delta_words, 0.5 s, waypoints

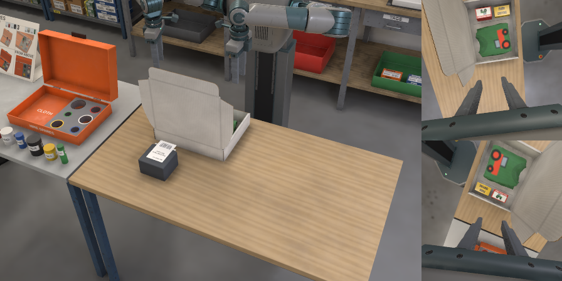R -248 1049 1692, 0 100 1, -19 1 -98, 49. L 74 1012 1513, 0 100 0, 45 0 89, 50. Base. Camera 2183, -2 66 75, 100 3 0

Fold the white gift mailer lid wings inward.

R left 15 up 37 near 14 cw 15 L right 0 B500500500
